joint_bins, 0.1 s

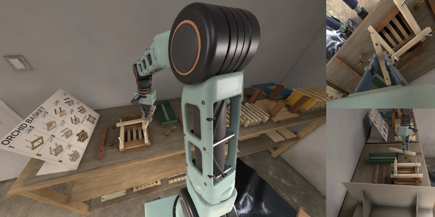R joints -4 16 11 103 -3 61 42, 472 103 176, 0 0 -100, 44 90 1, 19. Torso joints 303. Base. Camera 3 116 630, 75 -17 -64, -22 -98 0

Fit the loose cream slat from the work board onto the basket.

116 124 127 131 128 128 171 0 128 128 128 128
